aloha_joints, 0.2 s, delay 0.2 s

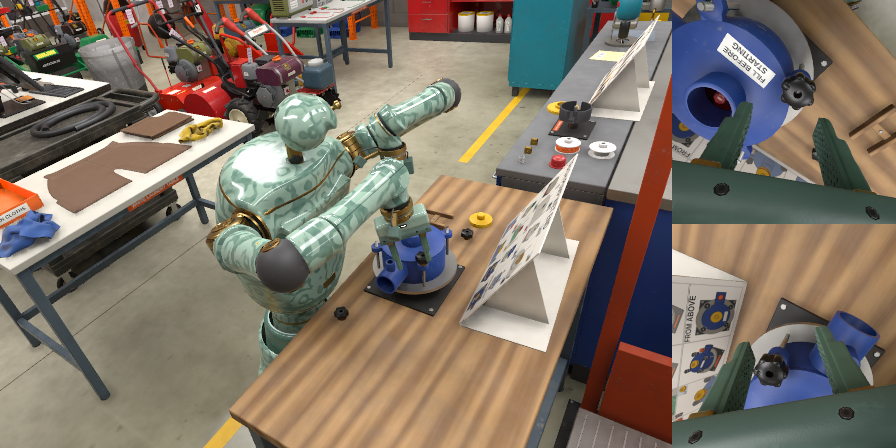R joints 127 26 -89 110 -112 108 104, 468 -55 1030, 20 6 -98, -78 -60 -19, 54. L joints 133 39 -80 133 -99 112 -92, 346 117 1051, 14 -5 -99, -46 88 -11, 54. Torso joints 213. Base. Camera 864 -778 1717, -53 63 -57, 82 56 -13
[2.320, 0.676, -1.398, 2.327, -1.733, 1.962, -1.602, 0.49, 2.224, 0.449, -1.551, 1.925, -1.953, 1.879, 1.808, 0.49, 0.213, 0.000, 0.000, 0.000]

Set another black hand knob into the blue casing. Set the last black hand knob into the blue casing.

[2.303, 0.707, -1.344, 2.345, -1.828, 1.975, -0.869, 0.49, 2.277, 0.636, -1.611, 2.171, -2.040, 1.709, 1.239, 0.56, 0.213, 0.000, 0.000, 0.000]
